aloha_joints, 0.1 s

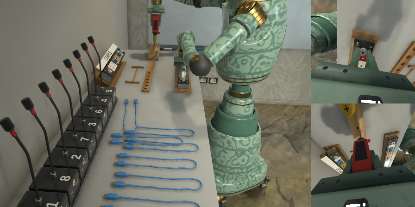R joints 76 59 -56 78 136 -121 -32, 520 -383 1040, 0 34 -94, -100 -3 -1, 42. L joints 55 33 -76 124 99 -124 37, 332 105 872, 0 0 -100, 100 0 0, 20. Torso joints 346. Base. Camera 382 1554 1474, 6 -88 -47, -100 -7 1
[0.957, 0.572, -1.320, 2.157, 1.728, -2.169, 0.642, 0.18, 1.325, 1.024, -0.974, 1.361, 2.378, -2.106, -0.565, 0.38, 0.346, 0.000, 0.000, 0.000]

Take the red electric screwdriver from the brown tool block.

[0.953, 0.570, -1.320, 2.153, 1.721, -2.166, 0.638, 0.00, 1.311, 1.127, -0.982, 1.610, 2.479, -2.115, -0.503, 0.29, 0.346, 0.000, 0.000, 0.000]
